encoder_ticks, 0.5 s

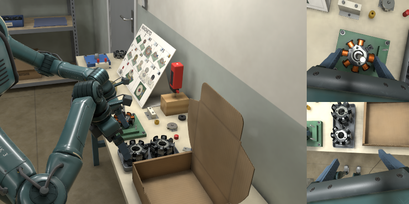R joints 47 50 -52 129 -127 93 49, 417 -178 148, 36 10 -93, 26 -97 0, 110. L joints 43 30 -61 101 -150 85 57, 507 124 42, 42 0 -91, 0 -100 0, 88. Torso joints 471. Base. Camera 263 -921 720, 29 82 -49, 95 -32 3
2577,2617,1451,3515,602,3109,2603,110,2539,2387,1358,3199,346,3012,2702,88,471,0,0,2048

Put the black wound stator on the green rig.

2577,2617,1451,3515,602,3109,2603,110,2540,2388,1359,3200,347,3013,2702,103,471,0,0,2048
